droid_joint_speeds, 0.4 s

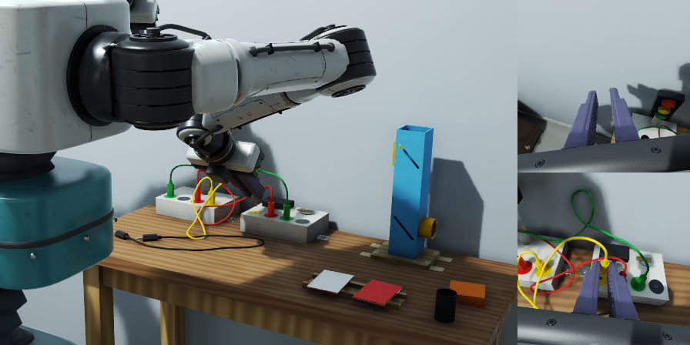R joints 92 24 -116 105 -149 70 105, 595 -87 84, 77 -2 -64, -2 -100 0, 13. L joints 109 31 -91 106 -122 98 -89, 587 177 326, 71 29 -65, 37 -93 -1, 20. Torso joints 308. Base. Camera -644 -724 493, 86 44 -26, 46 -89 2

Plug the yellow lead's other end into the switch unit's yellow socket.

[-0.09, -0.04, -0.02, -0.07, -0.05, -0.01, 0.04, 1.00, 0.00, 0.00, 0.00, 0.00, 0.00, 0.00, 0.00, 0.85, 0.000, 0.000, 0.000, 0.000]
